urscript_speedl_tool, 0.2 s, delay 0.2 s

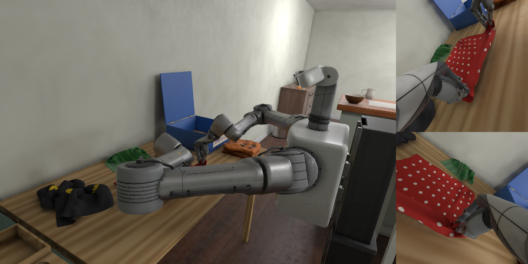R 57 546 1226, 7 100 -6, -78 9 62, 0, tips 17 43 135, 26 55 136, 5 51 135, -11 51 131. L -99 545 953, 1 100 -5, 29 -6 -95, 0, tips 19 -50 133, 28 -55 136, 5 -53 136, -11 -52 131. Base. Camera 1426, 2 31 95, 100 -7 0

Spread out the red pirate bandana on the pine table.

speedl(in_tool([-0.009, -0.078, 0.073, 0.25, -0.08, -0.31]), a=5) # right
rq_move(255) # right
set_thumb([0.000, 0.000, 0.000]) # right
set_index([0.000, 0.000, 0.000]) # right
set_middle([0.000, 0.000, 0.000]) # right
set_ring([0.000, 0.000, 0.000]) # right
speedl(in_tool([0.061, 0.058, 0.071, -0.20, -0.01, 0.00]), a=5) # left
rq_move(255) # left
set_thumb([0.000, 0.000, 0.000]) # left
set_index([0.000, 0.000, 0.000]) # left
set_middle([0.000, 0.000, 0.000]) # left
set_ring([0.000, 0.000, 0.000]) # left
set_base([0.000, 0.000, 0.00])
